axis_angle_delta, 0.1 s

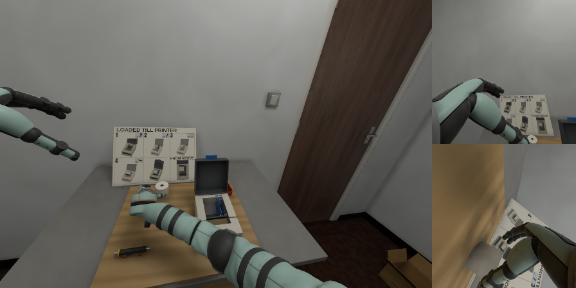R 750 -167 865, 47 -73 -50, 84 54 0, 74, tips 13 -4 105, 18 82 106, 3 82 106. L 476 9 1266, 37 -70 -61, -91 -13 -40, 81, tips 13 10 103, 18 -89 104, 3 -89 105. Base. Camera 163 -50 1367, 74 -53 -41, -54 -84 9

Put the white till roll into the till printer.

right position: 1.1 -1.8 -1.3; rotation: 0.82 0.01 0.57 0.1; gripper: 7.3; thumb: 0.0 0.1 0.0; index: 0.0 -0.1 0.0; middle: 0.0 -0.1 0.0
left position: 0.0 0.0 0.0
base: 0.0 0.0 0.0
